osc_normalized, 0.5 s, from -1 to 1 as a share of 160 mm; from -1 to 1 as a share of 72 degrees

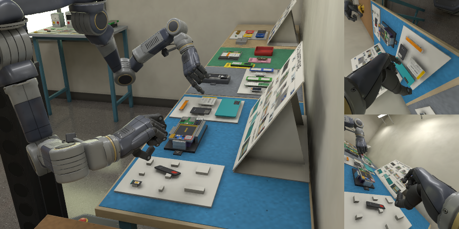R 477 -210 120, 43 64 -64, 36 53 77, 18, tips 17 24 107, 17 70 108, 6 44 74, -10 40 66, -22 39 59. L 465 335 87, 63 22 -74, 0 96 29, 58, tips 15 3 124, 15 -96 125, 6 -43 74, -10 -40 66, -22 -39 59. Base. Camera 749 -922 528, -29 87 -40, 95 30 -4

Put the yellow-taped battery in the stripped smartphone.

[0.000, 0.000, 0.000, 0.000, 0.000, 0.000, 0.62, 0.000, 0.000, 0.000, 0.000, 0.000, 0.000, 0.000, 0.000, 0.000, 0.000, 0.000, 0.000, 0.000, 0.000, 0.000, 0.002, -0.011, -0.212, -0.213, 0.052, 0.007, -0.20, 0.000, 0.000, 0.000, 0.000, 0.000, 0.000, 0.000, 0.000, 0.000, 0.000, 0.000, 0.000, 0.000, 0.000, 0.000, 0.000, 0.000, 0.000]
